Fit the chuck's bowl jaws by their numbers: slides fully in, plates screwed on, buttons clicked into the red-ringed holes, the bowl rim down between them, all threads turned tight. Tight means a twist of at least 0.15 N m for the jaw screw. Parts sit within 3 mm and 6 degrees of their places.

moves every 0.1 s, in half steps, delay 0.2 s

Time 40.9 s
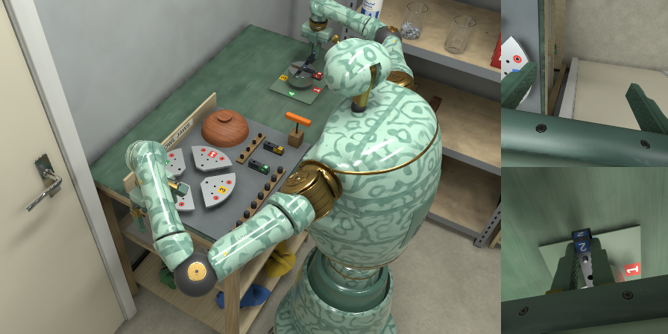C548 R570779651499600500586501449016e622728601 L446758438500600500442499419110e477731379

R494498489
R494498489
R494498487
R494496487
R495496488
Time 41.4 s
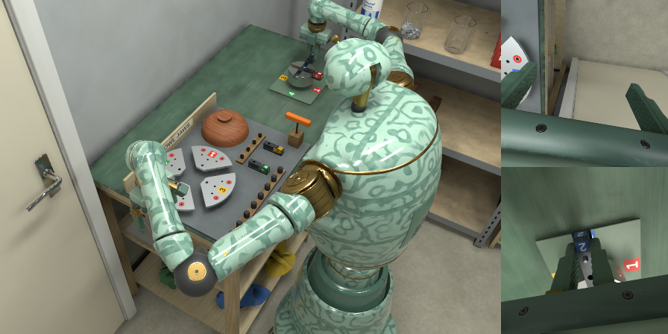C548 R568779648499600500586501449016e623728601 L446758438500600500442499419110e477731379

R494498489
R494498489
R494498489
R495496488
R495498488
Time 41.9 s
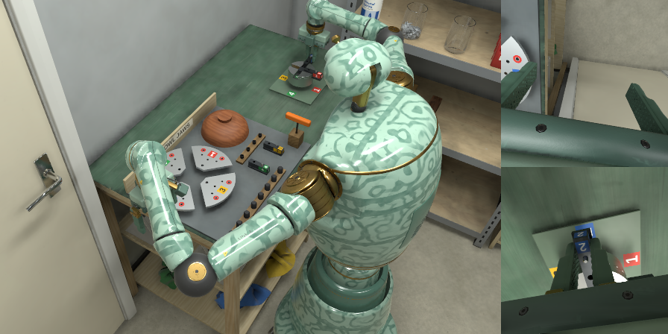C548 R566779645499600500586501449016e624728601 L446758438500600500442499419110e477731379

R495498488
R494498489
R494496489
R494496489
R494498489
